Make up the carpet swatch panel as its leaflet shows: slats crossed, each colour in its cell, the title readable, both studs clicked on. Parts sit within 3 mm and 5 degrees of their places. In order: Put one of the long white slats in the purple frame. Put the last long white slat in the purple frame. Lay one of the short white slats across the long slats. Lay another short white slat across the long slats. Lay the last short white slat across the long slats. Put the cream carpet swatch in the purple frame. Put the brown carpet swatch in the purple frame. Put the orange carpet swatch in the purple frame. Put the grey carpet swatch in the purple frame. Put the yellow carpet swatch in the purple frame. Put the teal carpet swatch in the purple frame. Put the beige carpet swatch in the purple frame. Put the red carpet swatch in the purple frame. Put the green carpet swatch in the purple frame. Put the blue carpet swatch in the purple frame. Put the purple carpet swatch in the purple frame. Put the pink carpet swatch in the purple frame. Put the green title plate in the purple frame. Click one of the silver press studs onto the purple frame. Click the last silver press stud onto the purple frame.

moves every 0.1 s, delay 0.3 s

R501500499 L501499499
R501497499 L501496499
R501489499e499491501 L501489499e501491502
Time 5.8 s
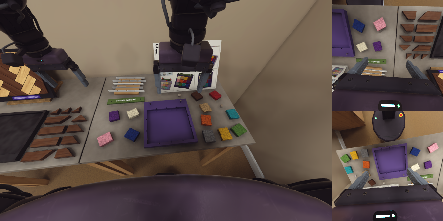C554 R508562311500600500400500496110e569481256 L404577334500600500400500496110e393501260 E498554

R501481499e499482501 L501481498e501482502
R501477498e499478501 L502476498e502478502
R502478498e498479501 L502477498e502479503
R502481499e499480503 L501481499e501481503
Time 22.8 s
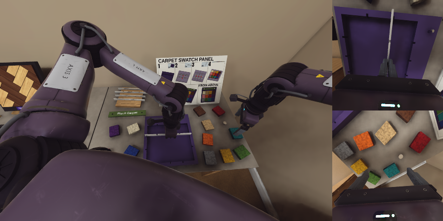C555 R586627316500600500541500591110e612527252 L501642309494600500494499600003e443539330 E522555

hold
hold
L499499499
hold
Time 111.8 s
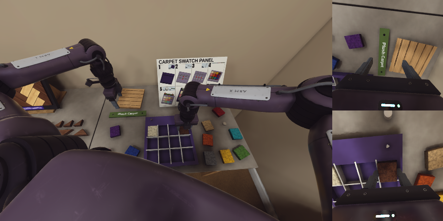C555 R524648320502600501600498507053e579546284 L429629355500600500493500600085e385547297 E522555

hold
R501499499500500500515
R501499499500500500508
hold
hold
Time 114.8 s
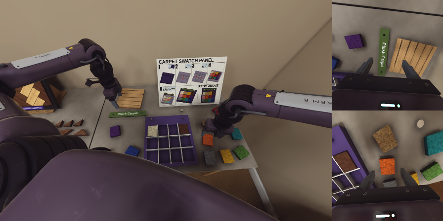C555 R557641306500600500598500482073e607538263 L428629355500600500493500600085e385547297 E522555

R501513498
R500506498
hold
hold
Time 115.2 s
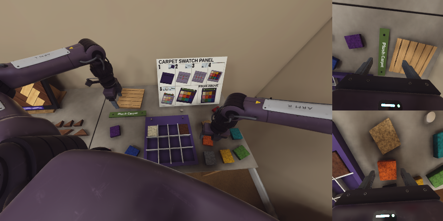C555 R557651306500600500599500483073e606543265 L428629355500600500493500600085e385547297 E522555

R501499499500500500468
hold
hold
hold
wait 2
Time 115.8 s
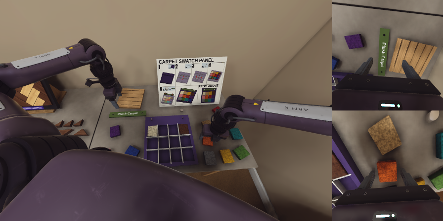C555 R557652305500600500599500483073e606544266 L428629355500600500493500600085e385547297 E522555

hold
hold
hold
hold
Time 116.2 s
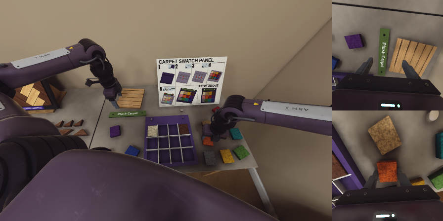C555 R557652306500600500599500483053e606544266 L428629355500600500493500600085e385547297 E522555

R499490499
R496480499501499500500
R481475497501497500500
R465474496501495501500
R454479495502494501500e478490518
R449485495502494502500e473493521
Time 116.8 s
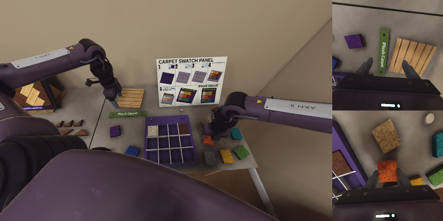C555 R555647305500600501599500484053e606542265 L428629355500600500493500600085e385547297 E522555

R448490494501494502500
R448492494501495502500
R447495494502495502500
R447497495502494502500
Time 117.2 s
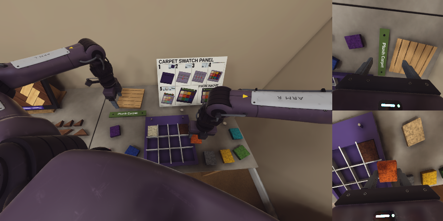C555 R534638304498600503600502493053e598538272 L428628355500600500493500600085e385547297 E522555

R449499495502494502500
R452501494502495502500
R462504495501496502500
R474507496501497501500e476505507
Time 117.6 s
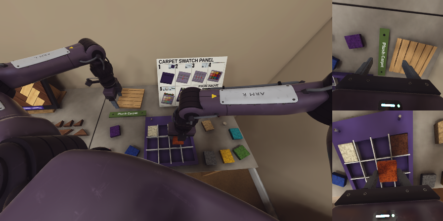C555 R510637302495600505600505501053e582539282 L429628355500600500493500600085e385547297 E522555

R488508498e486504504
R497509499e494505502
R501508499500500501500e498506501
R501506499e500502500
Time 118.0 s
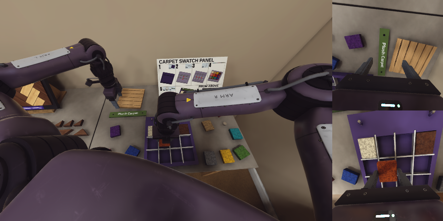C555 R495639300494600506600506507053e568542286 L429629355500600500493500600085e386547297 E522555

R501504499e500501500
R500502498e499504501
Re498503501
hold
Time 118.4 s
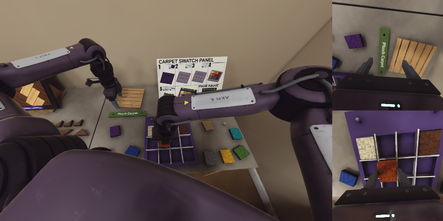C555 R495642301493600506600507507053e567543287 L429628355500600500493500600085e386547297 E522555

hold
hold
hold
R501501499
R501503500
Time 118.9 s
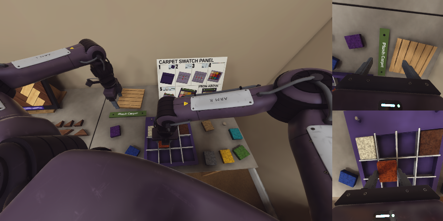C555 R495644301493600506600507507053e567545287 L429629355500600500493500600085e386547297 E522555

R501504499
hold
R502501497
R503500496
R503501497
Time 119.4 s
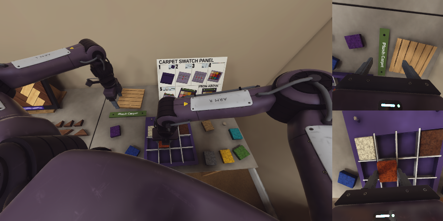C555 R495645301493600506600507507053e567545287 L429629355500600500493500600085e386547297 E522555

R502503498500501499500
R501505499498501498500
R500505499497500497500
R500505499497500496500
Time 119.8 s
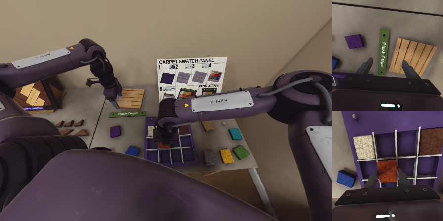C555 R496645300493600506600507507053e568546287 L429629355500600500493500600085e386547297 E522555

R500505499497500496500
R500504499497500497500
hold
hold
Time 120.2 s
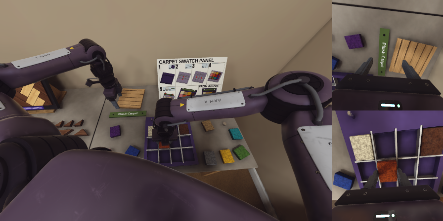C555 R496648301497600503600503506053e564547288 L429629355500600500493500600085e386547297 E522555

R500499499500500500514
R500499499500500500508
hold
hold
hold
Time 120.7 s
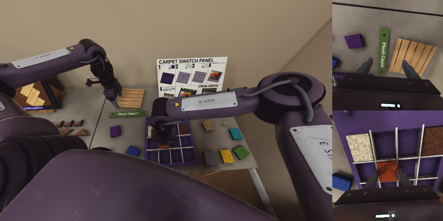C555 R496649301500600500600500506053e561547288 L429629355500600500493500600085e386547297 E522555

hold
hold
R501493499
R502484499
R512478495
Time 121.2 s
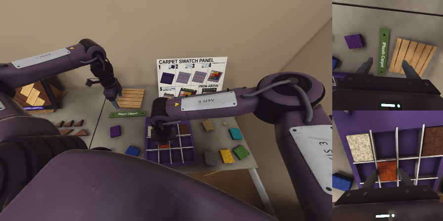C555 R495649301500600500600500506061e561547288 L429629355500600500493500600085e386547297 E522555

R528475489500501500513
R541477485
R549484484500501500500e544486484
R551490483e545488480
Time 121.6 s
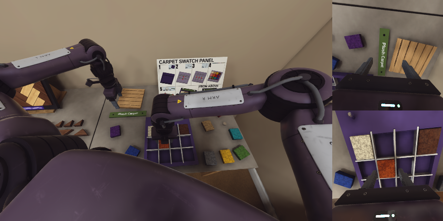C555 R498643300500600500600500506061e564544287 L429629355500600500493500600085e386547297 E522555

R551493483500501500500e547491475
R551495483e545493471
R552497482500501499500
R551499482
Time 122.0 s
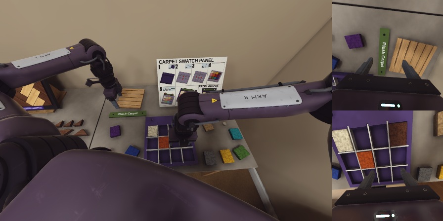C555 R517635294500600500600500505074e584537280 L429629355500600500493500600085e385547297 E522555

R550501483499501500500
R542503486
R532505489500501499500
R519507493
